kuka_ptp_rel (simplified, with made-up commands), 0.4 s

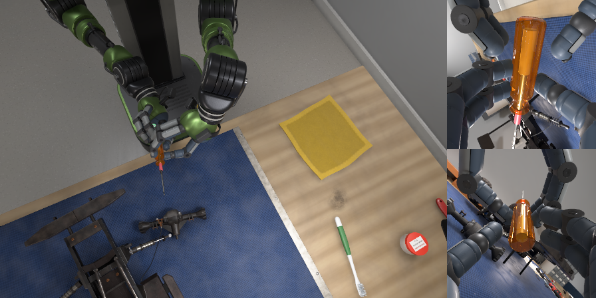R joints -17 -20 117 -18 -22 50, 558 -156 91, 91 -18 36, -40 -48 78, 34, tips 0 -26 146, 12 25 146, -12 25 146. L joints -24 30 93 15 -98 -75, 595 -163 109, 1 -88 -47, 40 43 -81, 14, tips 0 18 144, 12 -13 145, -12 -14 146. Torso joints 546. Camera 847 -165 722, -30 21 -93, 44 90 6

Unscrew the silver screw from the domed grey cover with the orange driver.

R: GRIP(23.1)
R: SET_thumb({thumb_x 0.0, thumb_y 5.6, thumb_z 0.6})
R: SET_index({index_x 0.0, index_y -5.0, index_z 0.1})
R: SET_middle({middle_x 0.0, middle_y -5.0, middle_z 0.1})
L: GRIP(0.0)
